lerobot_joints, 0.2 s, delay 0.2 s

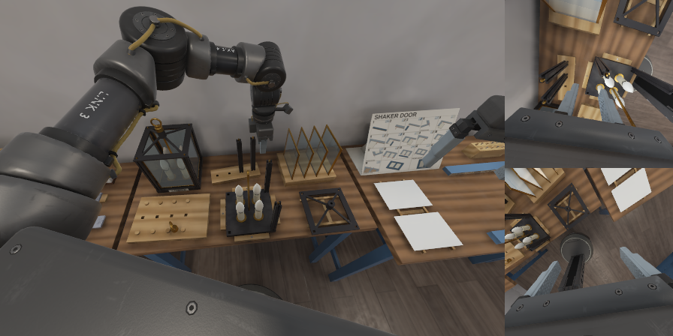R joints -33 140 53 121 -72 37 163, 426 -310 506, 0 0 -100, 0 -100 0, 110. L joints 102 7 -115 74 -70 18 -90, 598 103 289, 0 0 -100, -93 -37 0, 38. Torso joints 934. Base. Head 14 52. Camera 121 16 773, 60 15 -79, 25 -97 0
{"right_j1.pos": -33.0, "right_j2.pos": 139.9, "right_j3.pos": 52.6, "right_j4.pos": 121.0, "right_j5.pos": -72.1, "right_j6.pos": 36.9, "right_j7.pos": 162.6, "right_grip.pos": 100, "left_j1.pos": 101.9, "left_j2.pos": 7.0, "left_j3.pos": -115.0, "left_j4.pos": 74.1, "left_j5.pos": -70.1, "left_j6.pos": 17.7, "left_j7.pos": -90.5, "left_grip.pos": 34, "t1.pos": 934.1, "forward.pos": 0.0, "left.pos": 0.0, "turn_left.pos": 0.0, "pan.pos": 14.3, "tilt.pos": 52.0}

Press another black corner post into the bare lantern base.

{"right_j1.pos": -32.9, "right_j2.pos": 139.7, "right_j3.pos": 52.5, "right_j4.pos": 121.0, "right_j5.pos": -72.1, "right_j6.pos": 36.9, "right_j7.pos": 162.4, "right_grip.pos": 100, "left_j1.pos": 102.6, "left_j2.pos": 10.8, "left_j3.pos": -120.9, "left_j4.pos": 61.7, "left_j5.pos": -70.4, "left_j6.pos": 24.0, "left_j7.pos": -102.4, "left_grip.pos": 34, "t1.pos": 933.9, "forward.pos": 0.0, "left.pos": 0.0, "turn_left.pos": 0.0, "pan.pos": 14.2, "tilt.pos": 52.0}
